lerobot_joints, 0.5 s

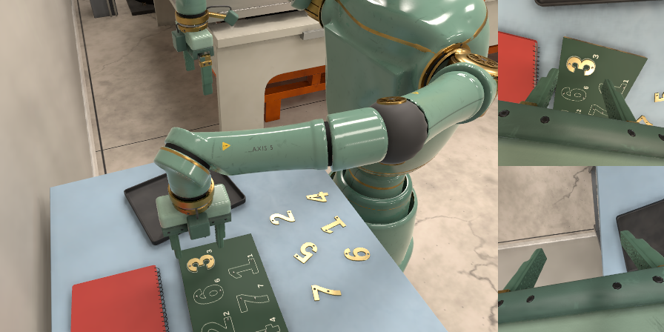R joints 132 30 -105 94 -100 108 -153, 519 -133 178, 0 0 -100, 0 100 0, 110. L joints 118 24 -116 55 142 -98 138, 664 241 73, 1 -1 -100, -99 14 -1, 64. Torso joints 223. Camera 761 657 650, -31 -66 -68, -90 43 0
{"right_j1.pos": 132.2, "right_j2.pos": 29.7, "right_j3.pos": -104.8, "right_j4.pos": 94.2, "right_j5.pos": -99.6, "right_j6.pos": 107.7, "right_j7.pos": -153.4, "right_grip.pos": 100, "left_j1.pos": 117.5, "left_j2.pos": 24.1, "left_j3.pos": -115.5, "left_j4.pos": 54.7, "left_j5.pos": 142.1, "left_j6.pos": -97.8, "left_j7.pos": 137.8, "left_grip.pos": 58, "t1.pos": 222.8}

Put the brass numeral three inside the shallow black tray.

{"right_j1.pos": 132.2, "right_j2.pos": 29.7, "right_j3.pos": -104.8, "right_j4.pos": 94.3, "right_j5.pos": -99.6, "right_j6.pos": 107.7, "right_j7.pos": -153.4, "right_grip.pos": 100, "left_j1.pos": 113.0, "left_j2.pos": 24.0, "left_j3.pos": -115.4, "left_j4.pos": 55.1, "left_j5.pos": 137.6, "left_j6.pos": -92.4, "left_j7.pos": 136.4, "left_grip.pos": 58, "t1.pos": 222.8}
